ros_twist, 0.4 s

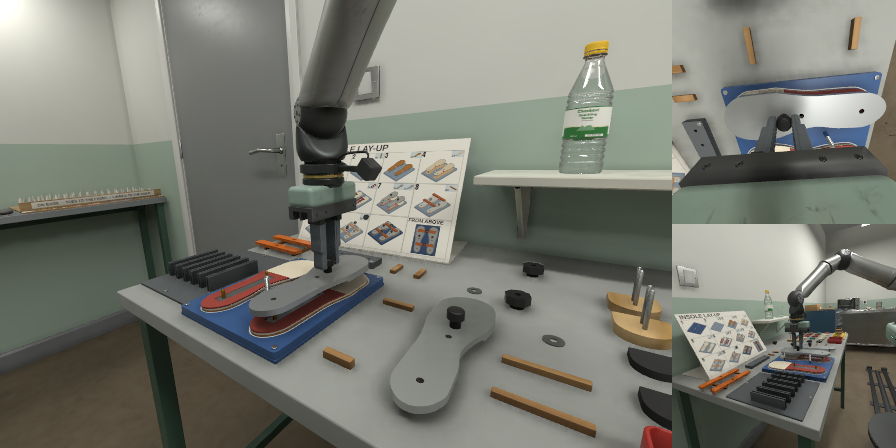R 543 298 58, 0 0 -100, -100 2 0, 21. Base. Camera 171 -1 222, 78 58 -22, 59 -81 -3

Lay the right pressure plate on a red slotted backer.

twist: {linear: {x: 0.000, y: 0.001, z: -0.010}, angular: {x: -0.01, y: 0.01, z: -0.01}}
gripper: {position: 0.000}
cmd_vel: {linear: {x: 0.000, y: 0.000}, angular: {z: 0.000}}
